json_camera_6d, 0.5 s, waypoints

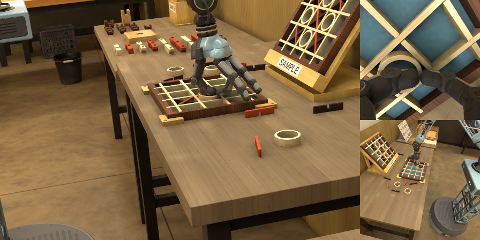R 108 -74 1589, 17 94 28, 83 1 -55, 0, tips 0 -13 158, 30 115 165, 0 10 162, -30 109 169. Camera 508, -9 -94 -34
{"arm": {"position": [0.108, -0.074, 1.589], "rotation": [0.525, -0.328, 0.785, 0.834, 0.012, -0.552], "gripper": 0.000, "thumb": [0.000, -0.013, 0.158], "index": [0.030, 0.115, 0.165], "middle": [0.000, 0.010, 0.162], "ring": [-0.030, 0.109, 0.169]}}

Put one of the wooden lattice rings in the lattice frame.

{"arm": {"position": [0.108, -0.072, 1.590], "rotation": [0.525, -0.328, 0.785, 0.831, 0.000, -0.556], "gripper": 0.000, "thumb": [0.000, -0.012, 0.157], "index": [0.030, 0.110, 0.168], "middle": [0.000, 0.005, 0.158], "ring": [-0.030, 0.109, 0.168]}}
